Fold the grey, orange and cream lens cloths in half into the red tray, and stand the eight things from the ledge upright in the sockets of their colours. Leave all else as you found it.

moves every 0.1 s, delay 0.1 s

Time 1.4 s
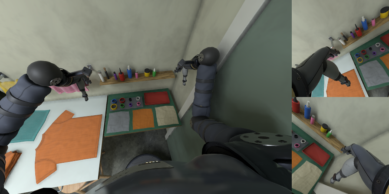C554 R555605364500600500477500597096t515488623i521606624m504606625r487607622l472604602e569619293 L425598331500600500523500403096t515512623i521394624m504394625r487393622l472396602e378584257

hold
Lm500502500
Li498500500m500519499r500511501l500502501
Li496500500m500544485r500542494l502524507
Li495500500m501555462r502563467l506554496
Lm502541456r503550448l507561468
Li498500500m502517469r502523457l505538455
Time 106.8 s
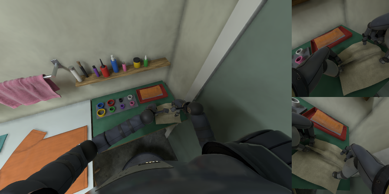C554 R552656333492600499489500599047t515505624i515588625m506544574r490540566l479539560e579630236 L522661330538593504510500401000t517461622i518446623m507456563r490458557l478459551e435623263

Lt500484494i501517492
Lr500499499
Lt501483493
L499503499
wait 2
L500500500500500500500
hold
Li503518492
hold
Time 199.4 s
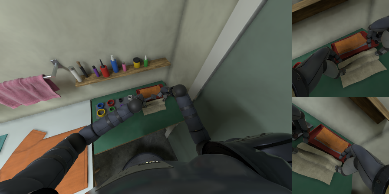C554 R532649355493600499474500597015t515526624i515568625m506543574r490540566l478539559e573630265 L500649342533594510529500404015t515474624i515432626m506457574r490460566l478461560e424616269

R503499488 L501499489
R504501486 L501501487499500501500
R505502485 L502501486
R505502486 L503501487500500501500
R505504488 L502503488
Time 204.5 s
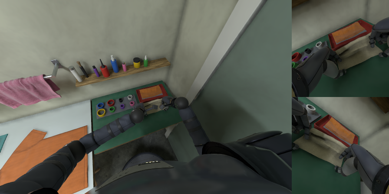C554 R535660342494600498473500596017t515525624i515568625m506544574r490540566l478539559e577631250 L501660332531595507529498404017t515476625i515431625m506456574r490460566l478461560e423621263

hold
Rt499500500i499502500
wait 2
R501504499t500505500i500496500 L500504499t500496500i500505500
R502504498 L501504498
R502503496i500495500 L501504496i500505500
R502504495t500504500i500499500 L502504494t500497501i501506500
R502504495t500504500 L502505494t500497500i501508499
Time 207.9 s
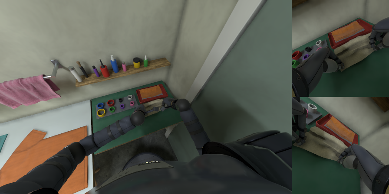C554 R536661339494600497473501596000t516553622i516567625m506544568r490540560l479539554e578631246 L502660328531595507529497404000t515457625i517449625m506456565r490459557l478459552e423621261

Rm500500497 Lr499499499
Rm500500497r499501499l500501499 Lr499498499
hold
Rm500500498r500501499l500501499
Rr500501499
hold
Rr500501499
Rr500501499
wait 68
R500502500
hold
hold
R500501499
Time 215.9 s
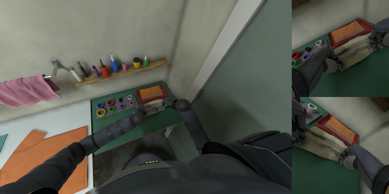C554 R536661339494600497473501596000t516553622i516567625m506545564r490543556l478542551e578631246 L502660328531595507529497404000t515457625i517449626m506455563r489457556l478458551e423621261

hold
R500502500
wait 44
R500501500 L499502500500500500500t502477491i504522490m500500501
R500500499 L498501500t501491496i501508496m500501504r500501504l500500501
R500499499 L498499500501500500500t500510499i499491500m500501506r501504506l501502505
R500498499 L498498500t501513499i499487499m500502508r500502509l501502508
R500497499 L499497501t500517499i499485500m500502505r500501506l501502506
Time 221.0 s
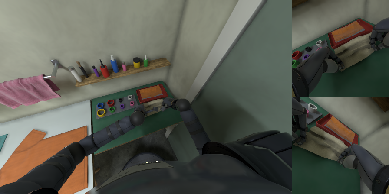C554 R536660339494600497473501596000t516553622i516567625m506545564r490543556l478542551e579631246 L501660328531595507529498404000t515459625i516447625m506456566r490459559l478459553e423621261

R500496499 L499496503t500511500m500501504l500501504
R501496499 L499497504r500500502
R501496498 L499498504m500499502r500500501
R501496498 L499500503
R501497498 L499501502m500499501
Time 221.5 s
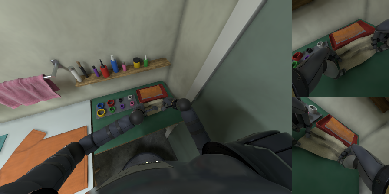C554 R537659338494600497473501596000t516553622i516567625m506545564r490543556l478542551e579631246 L501659330531595508529498404015t515475624i516432625m506458573r490460566l478461560e423621261

R501498498 L500502501
R500498498 L500502501
R500499499
hold
hold
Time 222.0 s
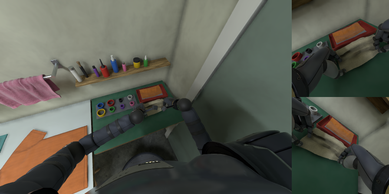C554 R537657337494600497473501596000t516553622i516567625m506545564r490543556l478542551e579630246 L500659330531595508529498404016t515475624i516432625m506457574r490460566l478461560e423621262

L500501500
L500502500
L501502500
L501502500
hold
L500502500
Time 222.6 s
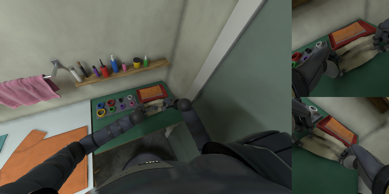C554 R537657337494600497473501596000t516553622i516567625m506545564r490543556l478542551e579630246 L501660330531595508529498404016t515475624i516432625m506457574r490460566l478461560e423621261

hold
L500502500
L501503500i499500500
hold
Lt500499500
L500504500
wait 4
L500504499t500494500i500504500
L501503498
L501503497i500505500
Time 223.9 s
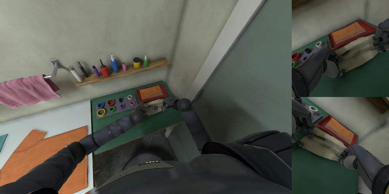C554 R537657337494600497473501596000t516553622i516567625m506545564r490543556l478542551e579630246 L501660331531595508529498404015t515475625i515432625m506457574r490460566l478461560e424621262

L501504497t501493500i501507500
L501504496t500494500
L501504495t500495500i501509499
L502504495499500500500t500494500i501511499
L502504495t500495500i501511499
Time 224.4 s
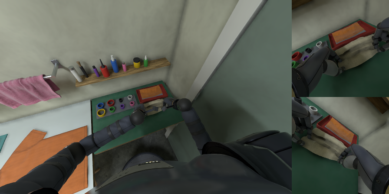C554 R537657337494600497473501596000t516553622i516567625m506545564r490543556l478542551e580630246 L501660330531595509529499404006t515466625i515433627m506457574r490460566l478461560e424622261

Lt500494500i501511499
L501504496t500494499i502512498
L501504496t500493499i502512498
Lt500494500i501511498
Li501509498
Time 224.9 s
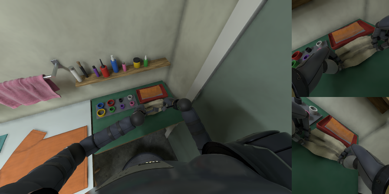C554 R537657337494600497473501596000t516553622i516567625m506545564r490543556l478542551e579630246 L502660329531595509529499404000t515458625i516442627m506457574r490460566l478461560e424622260

Lt500495499
L500504499t500490496i502516495m500500499r500500499l501500499
Lt501482493i504524491m500500497r500500497l501500497
Lt502476490i505530487
Lm500500497r500500497l501500497
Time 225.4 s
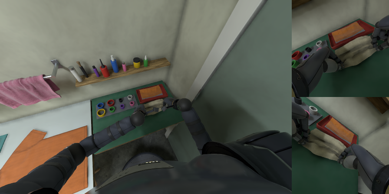C554 R537657337494600497473501596000t516553622i516567625m506545564r490543556l478542551e579630246 L502660329531595508529499404000t515457625i516443627m506456573r490460565l479461559e424622260

Lm500500497r500500497l501499497
Lt502476490m500500497
Lm500500497r500500497l500500498
R500499501 L501501499m500500497r500499497l500500498
R500497501 L500498499500500500500m500500497l500500498
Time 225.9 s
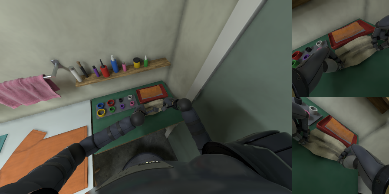C554 R537657337494600497473501596000t516553622i516567625m506545564r490543556l478542551e579630246 L502660329531595508529499404000t516456625i517443627m506456568r490460560l479460554e424622260

R500493502501500501500 L500493500501501500500m500500497r500499498l500499498
R500490502502500501500 L500487501502502501500t501479491i504526489r500499498
R499488502503501501500 L499483502503502501500t500486495i502520493m500499498l500499499
R500488503503501501500 L499482502503502501500t500488496i502518494l500499499
R500487504503501501500 L499482503503502501500r500499499
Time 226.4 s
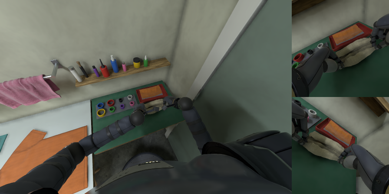C554 R537654338493600499473499596000t516553622i516567625m506545564r490543556l478542551e579630246 L501656329530595510527501404000t515456625i516444627m506456564r490459557l479459552e423621261

R500485505504501501500 L500482503504501501500l500499499
R500485505505501501500 L500482504505501501500r499499499e498496507
R500484505505500501500 L501482505505501501500e498495508
R501484506505500501500 L500483507505501502500
R501484506505501501500 L501483507505500501500r500499500
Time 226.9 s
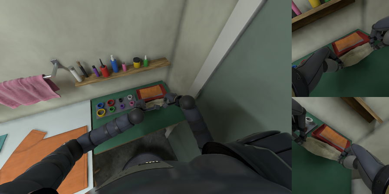C554 R537646341491599507475491596000t516553622i516567625m506545564r490543556l478542551e580630247 L501646331528594517525509404000t515458626i516445626m506455563r490458556l478458551e422619264

R501484506505501502500 L502483507505500501500
R502484507506500502500 L502483507505500501500
R502484507507500501500 L501484507506501502500
R502485506507500502500 L501484507507501502500
R502485507507500502500 L502484507508500502500
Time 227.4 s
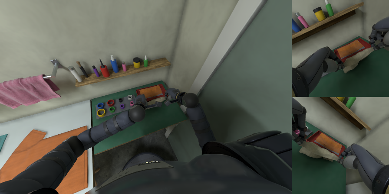C554 R538637345489598517476480595000t516553622i516567625m506545564r490543556l478542551e580630249 L502637335526593525524519405000t515458626i516445626m506455563r490457556l478458551e423617267

R502485507507500502500 L503484507508500502500e502495508
R502485507508500502500 L503485508508500502500
R503485507508500502500 L502485509508500502500
R503486508508500502500 L502485508508500502500
R503486508508500502500 L503485508508499502500
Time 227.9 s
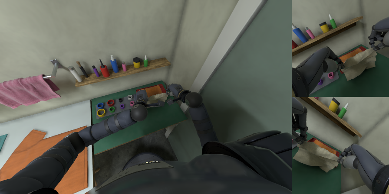C554 R539629349485594531477467591000t516553622i516567625m506545564r490543556l478542551e581630248 L503628340523589539523534409000t515458626i516446626m506455563r490457556l478458551e424615270

R503486508508499502500 L503485508508499502500
R503486508508499502500 L503486508508499502500
R502489507507499502500 L502488507507499501500
R502492505506500502500 L502491506505499501500
R501495503504500501500 L501495504503500501500e500496505
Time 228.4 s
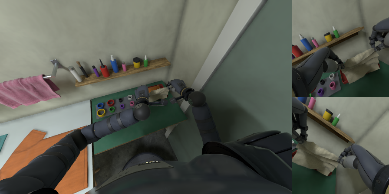C554 R540622354481588543477453585000t516553622i516567625m506545564r490543556l478542551e583629248 L504621344519584551523547415000t515458626i516446626m506455563r490457556l478458551e426614273

hold
L499500500501500500500
R500500500
hold
hold
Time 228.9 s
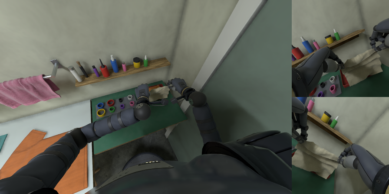C554 R540620355481587546478450584000t516553622i516567625m506545564r490543556l478542551e583629248 L504619345518582554522550416000t515459626i516446626m506455563r490457556l478458551e426613274

hold
L500500500
hold
hold
hold
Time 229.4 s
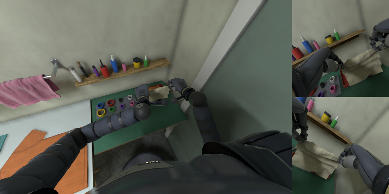C554 R540620355481587546478450584000t516553622i516567625m506545564r490543556l478542551e583629248 L504619345518582554522550416000t515459626i516446626m506455563r490457556l478458551e426613274

hold
hold
hold
hold
hold
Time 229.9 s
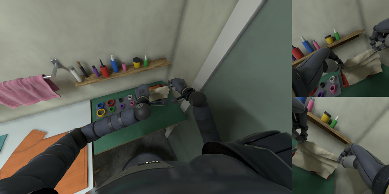C554 R540620355481587546478450584000t516553622i516567625m506545564r490543556l478542551e583629248 L504619345518582554522550416000t515459626i516446626m506455563r490457556l478458551e426613274

hold
hold
hold
hold
hold
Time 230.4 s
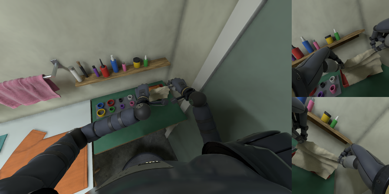C554 R540620355481587546478450584000t516553622i516567625m506545564r490543556l478542551e583629248 L504619345518582554522550416000t515459626i516446626m506455563r490457556l478458551e426613274

hold
R499500503501500500500 L499500503501500500500
R498500506502500501500 L498500506503500501500
R496501509503499501500 L496501510505499502500
R495501512505499501500 L496501512506499502500
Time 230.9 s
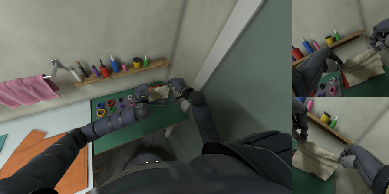C554 R540620356480586548478449583000t516553622i516567625m506545564r490543556l478542551e582629248 L504619347518581556522552418000t515459626i516446626m506455563r490457556l478458551e426613274

R495501514506499502500 L495501514506499501500
R495502514505500502500 L495501514507500501500
R495502514505500501500 L494502515508500502500
R494501515506499501500 L495502514508500502500e497496503
R494502515506499502500 L495502514507499502500
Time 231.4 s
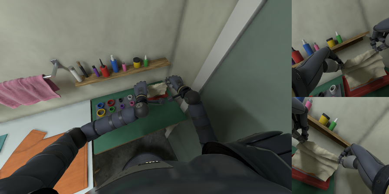C554 R537621364477580555478440577000t516553622i516567625m506545564r490543556l478542551e580630251 L501620355514574566521563425000t515459626i516446626m506455563r490457556l478458551e425612274

R495502515505500502500 L495502514507499502500
R495502515505500502500 L495502514507499502500
R494502515505499502500 L495502513507500502500
R494503514505499502500 L495503513507500502500
R495502514506500501500 L495504513508499502500
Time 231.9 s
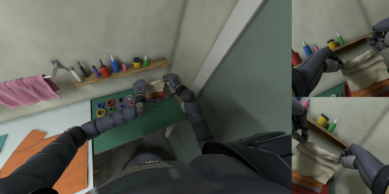C554 R534622372474574562479433571000t516553622i516567625m506545564r490543556l478542551e578630255 L498621363511565575519573434000t515459626i516446626m506455563r490457556l478458551e424611275

R495503514506500501500 L495504513508499502500
R495503515505499501500 L495504513507499502500
R495503515504499502500 L495503514506500502500e501496505
R495503515504500502500 L495503514505500502500e501495506
R494503514504500501500 L495503513505500501500
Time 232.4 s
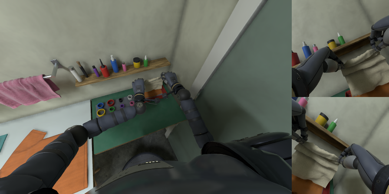C554 R531623381471567568480426564000t516553622i516567625m506545564r490543556l478542551e577630260 L495622371508555583517581444000t515459626i516447626m506455563r490457556l478458551e425611276

R495503513504500501500 L495503511504500501500
R496502510503500501500 L496502508503500501500
R497502507502500501500 L498501506503500501500
hold
R500500501
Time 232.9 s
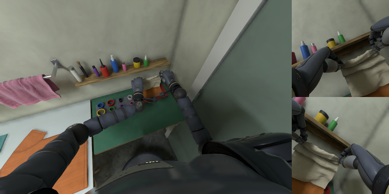C554 R529624386470563572482422560000t516553622i516567625m506545564r490543556l478542551e575630264 L494624376507550586516585449000t515459626i516447626m506455563r490457556l478458551e427610278

L500499500
hold
hold
hold
R500500500502500500500 L500500500501500500500
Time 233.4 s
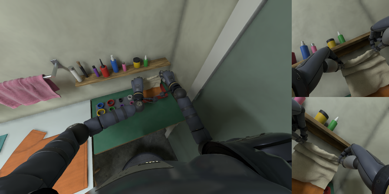C554 R529624386470563572482422560000t516553622i516567625m506545564r490543556l478542551e575630265 L494623376507550586516585449000t515459626i516447626m506455563r490457556l478458551e427610278

R500500500503500501500 L500500500502500501500
R500501501505500501500 L500501500503500501500
R500501501506500502500 L499501501504500501500
R499502502507500502500 L499501501504500501500
R499501502508500502500 L499501501504500502500
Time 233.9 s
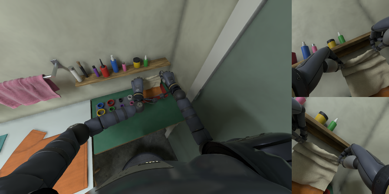C554 R529624387469556577484417554000t516553622i516567625m506545564r490543556l478542551e576630264 L493624376506546589514587454000t515459626i516447626m506455563r490457556l478458551e427610278

R499501503508501502500 L499501502505500502500
R499501503508501502500 L499501503505500501500
R498501503508500503500 L499500503505500501500
R498502503508500503500 L499501503505500502500
R499502504507500502500 L499501504506500502500
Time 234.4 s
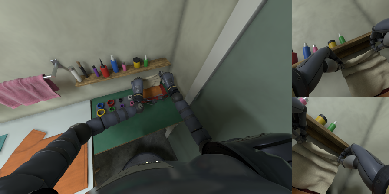C554 R528625389467543584488410541000t516553622i516567625m506545564r490543556l478542551e576629265 L493624378505538592512592461000t515459626i516447626m506455563r490457556l478458551e429610278

R498502505507500502500 L498502505506500502500
R498501506508500502500 L497502506506500502500
R498501505507500502500 L497502506506500502500
R498501504505500502500 L499501504505500501500
R499501503504500501500 L499501503503500501500
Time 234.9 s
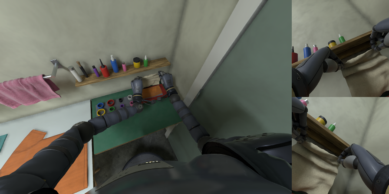C554 R527625392466531589491405529000t516553622i516567625m506545564r490543556l478542551e575629269 L492624381504528596508596472000t515459626i516447626m506455563r490457556l478458551e432609280

hold
hold
hold
hold
R500500500
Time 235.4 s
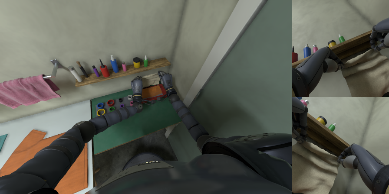C554 R527625392466528590491404527000t516553622i516567625m506545564r490543556l478542551e575628270 L492624381504526596508596473000t515459626i516447626m506455563r490457556l478458551e433609280

hold
hold
hold
hold
hold
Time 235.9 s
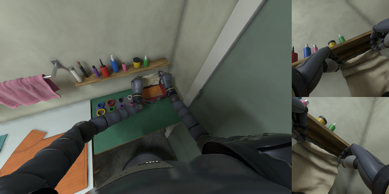C554 R527625392466528590491404527000t516553622i516567625m506545564r490543556l478542551e575628270 L492624381504527596508596473000t515459626i516447626m506455563r490457556l478458551e433609280

hold
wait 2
R500502500 L500502500
R500505499499500500500 L500504499499500499500
R500508498497499500500 L501507498497500499500
R500510497496499500500 L501508498497500499500
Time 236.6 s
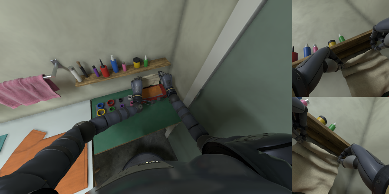C554 R527626392466528590491404527000t516553622i516567625m506545564r490543556l478542551e575628270 L492625381504527596508596473000t515459626i516447626m506455563r490457556l478458551e433609280

R501509496496500499500 L501508497496500498500
R502509495495500498500 L502507496495500498500
R502507494495500498500 L502506494495500498500
R503506492494500498500 L502506493494500499500
R503506491494500499500 L503506492494500499500
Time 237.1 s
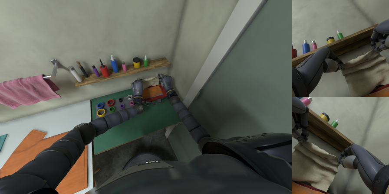C554 R527631390466536587489407535000t516553622i516567625m506545564r490543556l478542551e576629267 L492630379505534594511593465000t515459626i516447626m506455563r490457556l478458551e433611278

R504505491494500499500 L503506492494500498500e496501497
R503506491494500498500 L503506492494500498500
R503505491495500498500 L503505492494500498500
R503506491495500498500 L503506492494500498500
R504505491494500498500 L503506492495500498500
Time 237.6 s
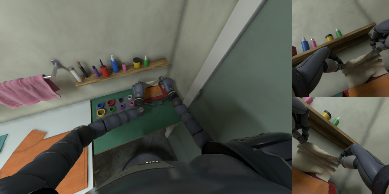C554 R529635385467547582487412545000t516553622i516567625m506545564r490543556l478542551e578630262 L494633375506545589514588455000t515459626i516447626m506455563r490457556l478458551e431612276

R504506490494500498500 L503506491494500498500
R503506490494500498500 L503506491494500498500
R503506490494500498500 L503505491494500499500
R503505491495500498500 L503506491494500499500
R504505491495500498500 L503506491494500498500
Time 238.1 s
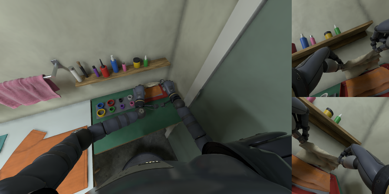C554 R531638380469556577484418554000t516553622i516567625m506545564r490543556l478542551e579630256 L496637370508554584517582446000t515459626i516447626m506455563r490457556l478458551e430615274

R503505491494500499500 L503505492495500498500
R503505491494500499500 L503504492495500498500
R503505491494500498500 L503505492494500498500
R503505491494500498500 L503505492494500498500
R503504491494500498500 L503505492494500498500
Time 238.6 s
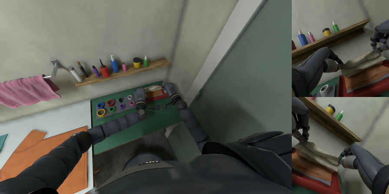C554 R533642375471565570481424562000t516553622i516567625m506545564r490543556l478542551e580630252 L497640365510562578519576438000t515459626i516447626m506455563r490457556l478458551e429616271

R503504491494500498500 L503504492494500498500
R503504491494500498500 L503504492494500499500e498500500
R503504492494500498500 L502504492494500499500
R503504492495500499500 L502503493495500498500
R502502494496500499500 L502502494496500498500
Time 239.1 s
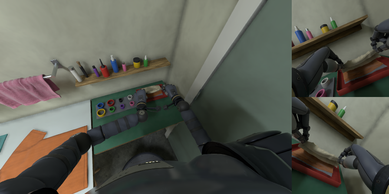C554 R535644370473573563479432570000t516553622i516567625m506545564r490543556l478542551e581630248 L499643361511570571521568430000t515459626i516447626m506455563r490457556l478458551e428617270

R502501496497500499500 L502502496497500499500
R501500498
hold
L500500499
hold
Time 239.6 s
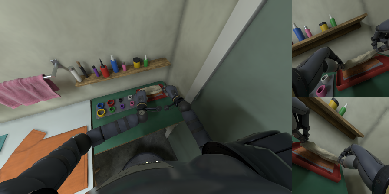C554 R536645368474576559478435573000t516553622i516567625m506545564r490543556l478542551e581630247 L500644359513572568523564427000t515459626i516447626m506455563r490457556l478458551e428617269

hold
R501501498499500499500e497501498 L501501498499500500500
R502503495497500499500 L502503496497500499500
R502504493495500499500 L502504494496500499500
R502505492495500498500 L502505494495500499500
